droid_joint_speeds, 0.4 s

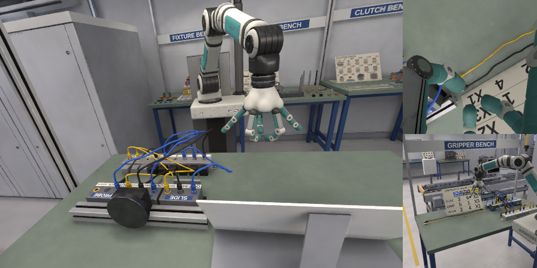R joints -17 33 76 0 70 21, 653 189 226, 0 1 -100, 100 -6 0, 29, tips 0 -23 131, 109 -36 133, 13 18 131, -13 18 131, -111 -36 131. Torso joints 659. Base. Camera 1152 87 473, -90 -14 -41, -10 99 -11

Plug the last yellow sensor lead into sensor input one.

[-0.10, 0.60, -0.48, -0.02, -0.11, 0.11, 0.84, 0.000, 0.006, 0.000, 0.001, -0.001, -0.001, -0.003, -0.004, 0.000, 0.001, -0.003, 0.000, -0.002, -0.001, -0.001, 0.000, 0.000, 0.000, 0.000]
